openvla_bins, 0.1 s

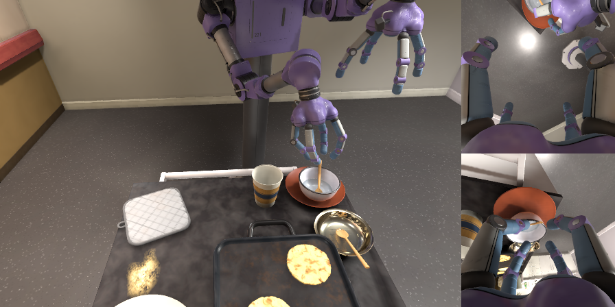R 281 2 851, 26 92 30, 82 -5 -57, 55, tips 0 -37 179, 38 0 179, 0 37 179, -37 0 179. L 425 -234 778, 2 79 61, -100 1 1, 195, tips 0 110 179, 110 0 179, 0 -110 179, -110 0 179. Camera 644, -2 -79 -61

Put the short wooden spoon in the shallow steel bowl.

128 130 132 128 127 128 72 128 128 128 128 128 128 128 128 128 128 128 128 128 128 128 128 128 128 255 128 128 128 128 128 128 128 128 128 128 128 128
